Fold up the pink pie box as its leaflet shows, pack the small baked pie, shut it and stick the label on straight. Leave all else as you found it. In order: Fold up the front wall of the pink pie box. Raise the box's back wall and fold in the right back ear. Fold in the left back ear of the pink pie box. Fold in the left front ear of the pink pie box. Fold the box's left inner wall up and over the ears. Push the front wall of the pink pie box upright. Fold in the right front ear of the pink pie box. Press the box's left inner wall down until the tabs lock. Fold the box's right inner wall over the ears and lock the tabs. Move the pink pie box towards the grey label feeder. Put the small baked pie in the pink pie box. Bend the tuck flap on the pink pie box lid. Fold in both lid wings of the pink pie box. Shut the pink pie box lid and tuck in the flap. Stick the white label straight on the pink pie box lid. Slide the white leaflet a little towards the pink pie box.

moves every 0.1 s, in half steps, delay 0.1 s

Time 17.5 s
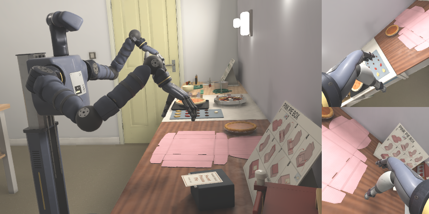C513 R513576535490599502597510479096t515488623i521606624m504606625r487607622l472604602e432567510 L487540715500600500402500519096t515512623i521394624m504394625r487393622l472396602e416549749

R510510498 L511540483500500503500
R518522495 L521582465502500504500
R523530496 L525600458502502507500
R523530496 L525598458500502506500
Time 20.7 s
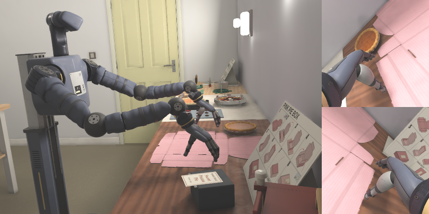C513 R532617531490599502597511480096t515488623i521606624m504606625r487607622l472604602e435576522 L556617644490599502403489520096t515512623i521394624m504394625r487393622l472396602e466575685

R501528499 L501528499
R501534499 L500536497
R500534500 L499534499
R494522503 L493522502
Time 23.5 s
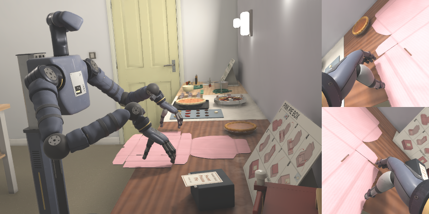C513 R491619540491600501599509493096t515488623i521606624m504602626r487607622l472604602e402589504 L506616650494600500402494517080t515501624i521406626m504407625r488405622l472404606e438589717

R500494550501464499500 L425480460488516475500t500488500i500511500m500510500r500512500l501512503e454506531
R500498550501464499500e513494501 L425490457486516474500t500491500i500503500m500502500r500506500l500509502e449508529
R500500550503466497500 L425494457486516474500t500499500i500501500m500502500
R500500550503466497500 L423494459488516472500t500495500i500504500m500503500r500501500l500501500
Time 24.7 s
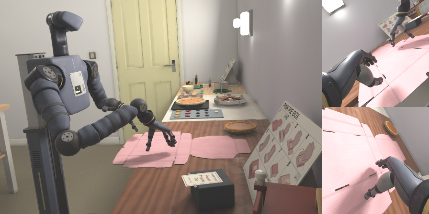C513 R491617568496600499582504557096t515488623i521606624m504606625r487607622l472604602e411588508 L466610627546582465427557537053t515487624i521419625m504419625r488418622l472416609e399594729

R500498550503466497500 L431500460498510479500e424518473
R500498550501466496500 L432500459501512484500e440512477
R502500548501466496500 L441508461497512483500e437506477
R500506547503466497500 L451524465492512479500
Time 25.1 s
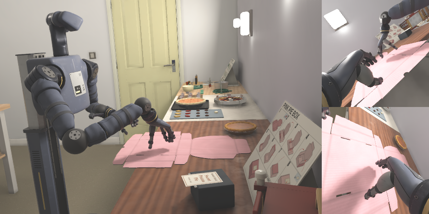C513 R491617579499600499565501576096t515488623i521606624m504606625r487607622l472604602e416588512 L452610618554573459439568541053t515487624i521419625m504419625r488418622l472416609e383597724

R500528541501470499500 L471554476492510482500e429502467
R500548533501478499500 L494578489494506489500e477506481
R501548517501488499500 L515568495497502494500e517514491
R502536504 L530542497e527516492
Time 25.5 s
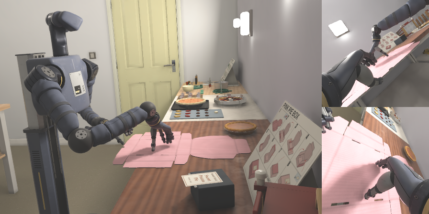C513 R491624587500600500548500587096t515488623i521606624m504606625r487607622l472604602e420590517 L447622614559565452449576541053t515487624i521419625m504419625r488418622l472416609e371598718

R499528499 L531530496
R496534496 L530524495
R497534497 L523492496
L514456499
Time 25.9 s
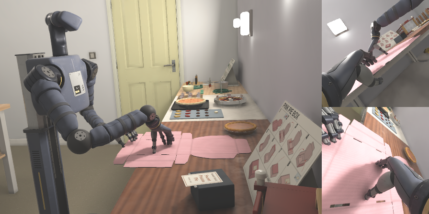C513 R492626588503600502548497588096t514486622i521606624m504607624r487607622l472604602e419591518 L453628613560564452450577541053t515487624i521419625m504419625r488418622l472416609e376601716

Rt501502501m500499502 L517440499
R495534493t501503501 L528440496500500503500
Rt501503501 L538448492507498510500
Rt502503501m500499502 L541464491513498518500t499494500
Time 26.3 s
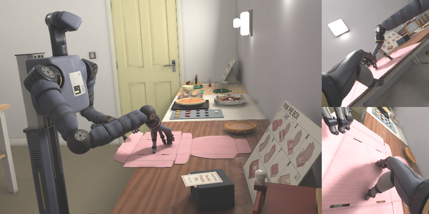C513 R492626588503600502548497588096t514486622i521606624m504607624r487607622l472604602e419591518 L456616612559565453449576540059t516494624i521419625m504419625r488418622l472416609e377602716

Rt502503501 L543478488519502523500t498491500
Rt502504501 L548482487524502527500t498489500
R494534495m502499503 L552488485525500529500t498486499
Rt504503501m502498503 L557498485525500529500t498485499
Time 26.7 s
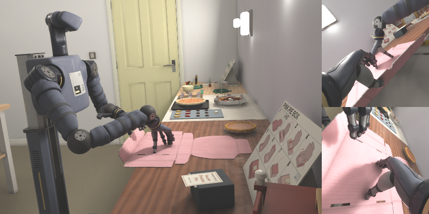C513 R492626588503600502548497588096t514488622i521606624m502607624r487607622l472604602e419591518 L464612610545581463436558551062t516496624i521419625m504419625r488418622l472416609e403603717

L563508485522502526500t498484499
Rm503497502 L567518486516500521500t499485499
Rt504502501 L558520491510498512500t500485499
L535514494
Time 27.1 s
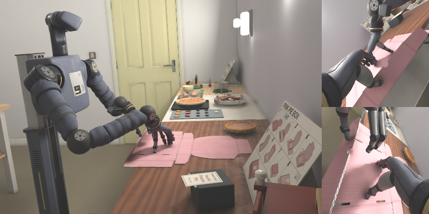C513 R492626587504600503548496588096t514488622i521606624m503608626r487607622l472604602e419591518 L475614608530592476428539558056t515490624i521419625m504419625r488418622l472416609e424602710

Rt504500500 L510502501t499488499e509494503
Rt503499499m503496501 L487488505t499489500
Rt502498499 L475476507
Rt500498499 L466474507t499497500
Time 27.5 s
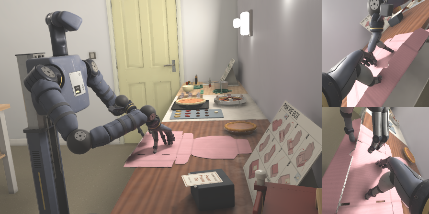C513 R493626587504600503548496588096t515487622i521606624m503607625r487607622l472604602e419591518 L474612608529593477428537558046t515480624i521419625m504419625r488418622l472416609e427601709

R491522495t502498499m503496502 L472470507t499499500
R491500495 L489462503t499501500
R495470493t499498499 L506466500t499503500
R504434487501500501500t499500501 L515482498504492498500t500506500
